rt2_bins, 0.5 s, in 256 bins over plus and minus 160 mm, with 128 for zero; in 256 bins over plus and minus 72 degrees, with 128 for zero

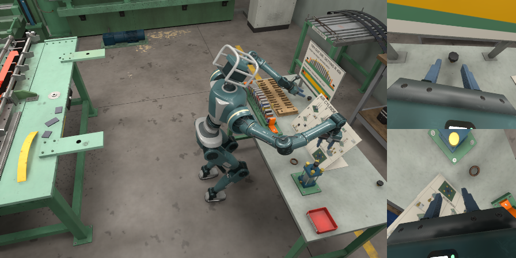R 453 -482 1053, -1 -1 -100, -87 49 0, 48. L 693 126 911, 83 -23 -50, -26 -96 -1, 48. Base. Camera -471 -1259 2229, 14 67 -73, 98 -21 -1

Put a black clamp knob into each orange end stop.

0 128 128 128 128 128 128 144 138 122 121 128 128 128 144 128 128 128
